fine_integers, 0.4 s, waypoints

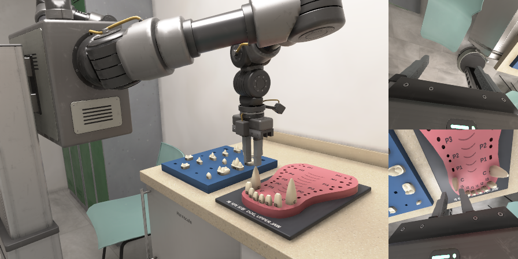R 395 -342 120, 1 0 -100, -14 -99 0, 29. L 413 457 268, 0 0 -100, 0 -100 0, 110. Base. Camera -233 -853 400, 62 75 -23, 76 -65 -5
39504,-34205,11958,-31325,2265,-125,2872,41298,45656,26847,-31405,25,-10,11000,0,0,0

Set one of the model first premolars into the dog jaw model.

38684,-28600,12503,-29843,9983,-33,2572,41353,45706,26800,-31411,26,-3,11000,-1,0,1
